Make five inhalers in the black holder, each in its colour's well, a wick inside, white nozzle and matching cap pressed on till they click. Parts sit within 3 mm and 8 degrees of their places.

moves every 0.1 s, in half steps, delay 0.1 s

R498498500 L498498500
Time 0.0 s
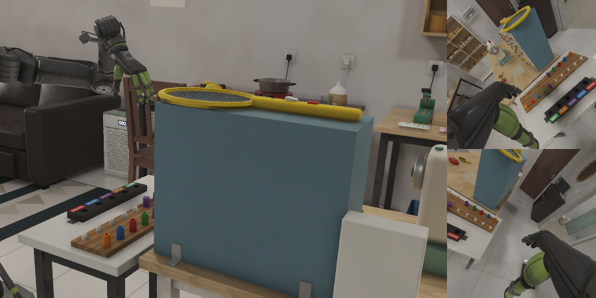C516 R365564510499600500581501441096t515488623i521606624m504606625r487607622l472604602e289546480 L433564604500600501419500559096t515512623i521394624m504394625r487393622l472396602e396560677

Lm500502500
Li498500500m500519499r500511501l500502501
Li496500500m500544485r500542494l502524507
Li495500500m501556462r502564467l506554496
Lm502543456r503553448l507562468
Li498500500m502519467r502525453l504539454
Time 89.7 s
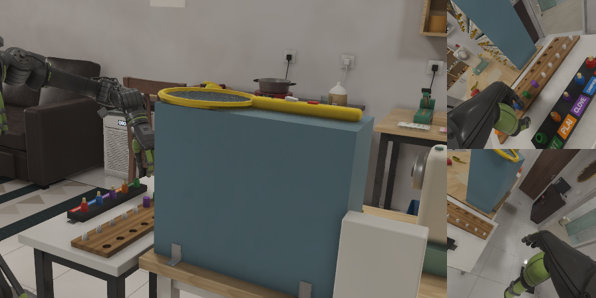C516 R376564501499600500581501441096t515488623i521606624m504606625r487607622l472604602e301546472 L454614588502600497436503577013t515473624i515433625m506457573r490459566l479461559e401572674

L599496524m500499501
L598498522
L594502521
L588504520
L572506516500502498500
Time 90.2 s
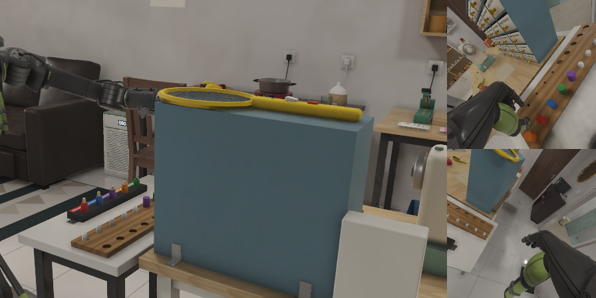C516 R376564501499600500581501441096t515488623i521606624m504606625r487607622l472604602e301546472 L481615594502600497436504576013t515473624i515433625m506457574r490459566l479461559e407573661

L553506513
L533506507
L518504504
L506502501
hold
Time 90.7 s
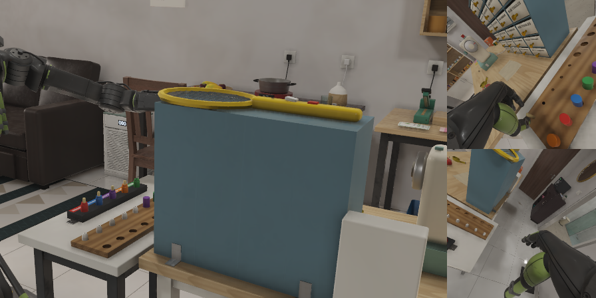C516 R376564501499600500581501441096t515488623i521606624m504606625r487607622l472604602e301546472 L490617596502600497436504577013t515473624i515433625m506457574r490459566l479461559e410573654

hold
hold
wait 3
L498508502t500495500i500505500
L497520504
L496520501i501505500
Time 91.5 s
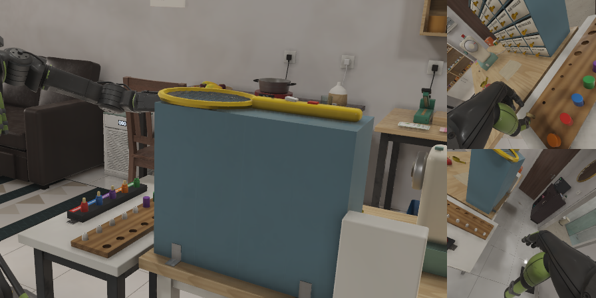C516 R376564501499600500581501441096t515488623i521606624m504606625r487607622l472604602e301546472 L490619597503600497436504577010t515471624i515435625m506457574r490459566l479461559e409574654

L496510499500500500500t500497499i500503499
L496504499t500501500i500501500
Lt500498499i500503499m500500499r500500499l500500499
Lt500499500i500502500m500500498r500500498l500499498
L498496500t500497500i501503500m500500501r500500501l500500501
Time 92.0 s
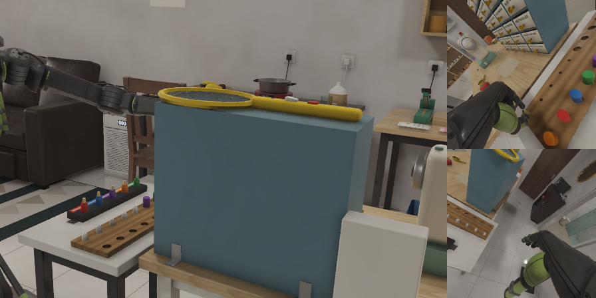C516 R376564501499600500581501441096t515488623i521606624m504606625r487607622l472604602e301546472 L490622597502600497436504577004t515467624i516440625m506456573r490459565l479461558e409575653

Lt500498501i500502501l500500501
Lt499497501i500503501
Lt500497500i500504500
Lt500495500i501506500
hold
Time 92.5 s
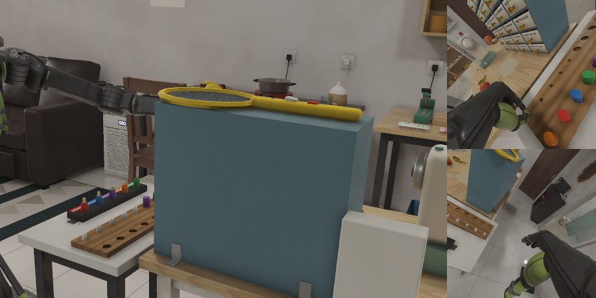C516 R376564501499600500581501441096t515488623i521606624m504606625r487607622l472604602e301546472 L490622597502600497436504577000t515464625i516443626m506456575r490459566l479461560e409575653

Lt500497499i500504499m500500499r500500499l500500499
Li500504498m500500497r500500497l500500498
hold
Li500503499m500500497
hold
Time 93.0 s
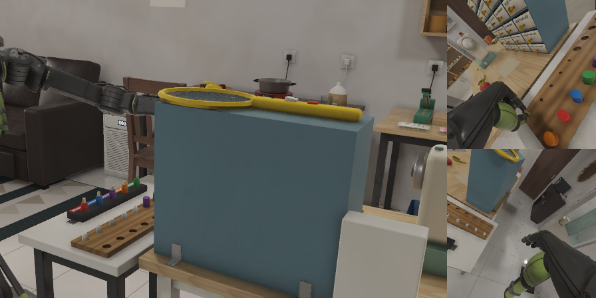C516 R376564501499600500581501441096t515488623i521606624m504606625r487607622l472604602e301546472 L490622597502600497436504577000t515464624i516444626m506456572r490460564l479461558e409575653

hold
L496484499t501494498i501505498m500500498r499499498l500499498
L494472499i501506498m500500497r500500497
L480460500t501493498i501507498l501499498
L459454502m500500498r500499497l501499498
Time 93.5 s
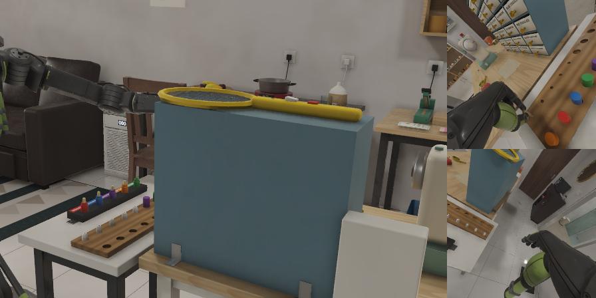C516 R376564501499600500581501441096t515488623i521606624m504606625r487607622l472604602e301546472 L488617597502600497436504577000t515463624i516444626m506456568r490459561l478460556e409574656

L432458503m500500498e483484564
L412464501500498500500
L404474499
L404482499
L402488499
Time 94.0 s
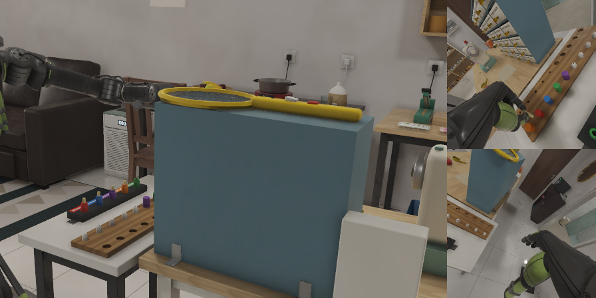C516 R376564501499600500581501441096t515488623i521606624m504606625r487607622l472604602e301546472 L468609597503600497436504576000t515463624i516445626m506456567r490458559l479459554e404570671

L402490499
L411494498
L420500500
L437506500
L455508499
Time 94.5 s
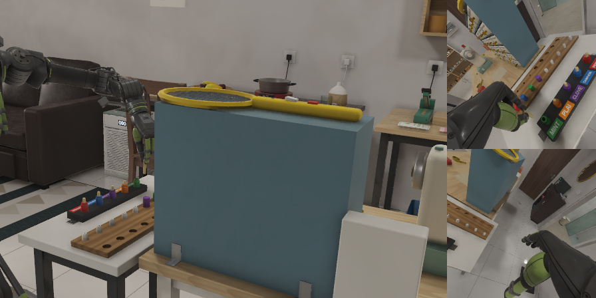C516 R376564501499600500581501441096t515488623i521606624m504606625r487607622l472604602e301546472 L443609596503600497436504577000t515463624i516445626m506456567r490458559l479459554e396564685

L474508499
L488506500
L494504499
hold
hold
